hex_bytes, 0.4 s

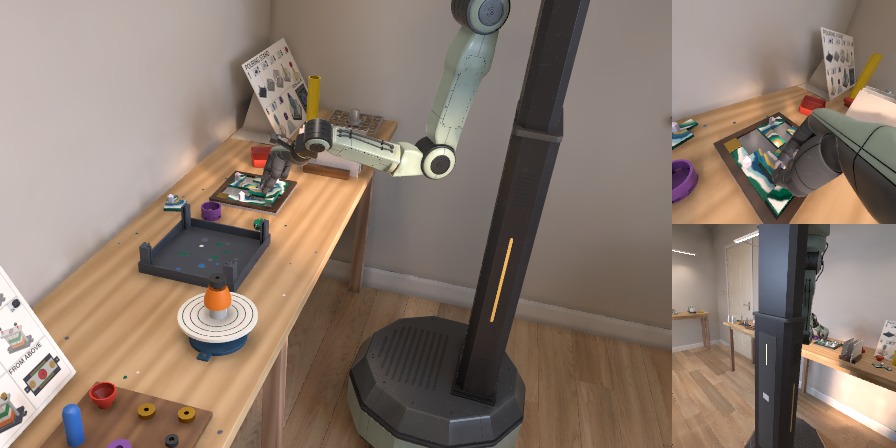R -138 821 1646, -41 91 -10, -22 0 98, 2, tips 19 41 148, 21 71 150, 8 54 77, -13 51 68. Base. Camera 1678, 4 49 87, 100 -8 0

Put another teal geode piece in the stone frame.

7B27FF8A4800800800FEE800800800800800800800800800800800800800800800
